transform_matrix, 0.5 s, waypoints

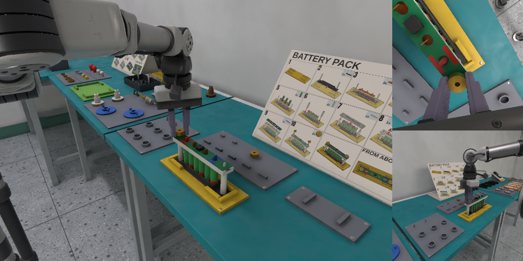R 562 -172 96, 0 -1 -100, -93 37 0, 23. Base. Camera 230 -702 409, 53 72 -45, 80 -59 -1
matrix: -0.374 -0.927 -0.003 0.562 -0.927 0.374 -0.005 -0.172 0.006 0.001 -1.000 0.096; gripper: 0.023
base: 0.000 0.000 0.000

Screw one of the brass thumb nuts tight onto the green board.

matrix: -0.292 -0.956 0.003 0.562 -0.956 0.292 -0.005 -0.173 0.004 -0.004 -1.000 0.097; gripper: 0.038
